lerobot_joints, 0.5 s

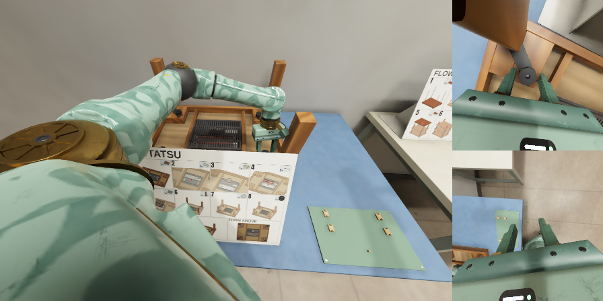R joints 121 62 -83 92 137 -129 106, 551 -391 356, 20 -4 -98, -49 -87 -6, 45. L joints 96 44 -100 83 126 -87 -64, 549 237 73, -14 -21 -97, -82 57 -1, 45. Torso joints 217. Base. Head 48 50. Camera 173 57 546, 43 48 -77, 74 -67 0
{"right_j1.pos": 121.3, "right_j2.pos": 61.8, "right_j3.pos": -83.5, "right_j4.pos": 92.3, "right_j5.pos": 137.4, "right_j6.pos": -129.0, "right_j7.pos": 106.3, "right_grip.pos": 41, "left_j1.pos": 95.7, "left_j2.pos": 43.9, "left_j3.pos": -99.7, "left_j4.pos": 83.0, "left_j5.pos": 126.5, "left_j6.pos": -86.5, "left_j7.pos": -64.0, "left_grip.pos": 41, "t1.pos": 217.1, "forward.pos": 0.0, "left.pos": 0.0, "turn_left.pos": 0.0, "pan.pos": 47.9, "tilt.pos": 49.9}

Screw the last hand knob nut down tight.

{"right_j1.pos": 121.5, "right_j2.pos": 61.7, "right_j3.pos": -83.5, "right_j4.pos": 92.3, "right_j5.pos": 137.5, "right_j6.pos": -129.1, "right_j7.pos": 106.4, "right_grip.pos": 41, "left_j1.pos": 102.0, "left_j2.pos": 51.8, "left_j3.pos": -109.5, "left_j4.pos": 100.9, "left_j5.pos": 103.0, "left_j6.pos": -63.7, "left_j7.pos": 12.0, "left_grip.pos": 41, "t1.pos": 216.1, "forward.pos": 0.0, "left.pos": -0.1, "turn_left.pos": 0.0, "pan.pos": 47.9, "tilt.pos": 49.9}
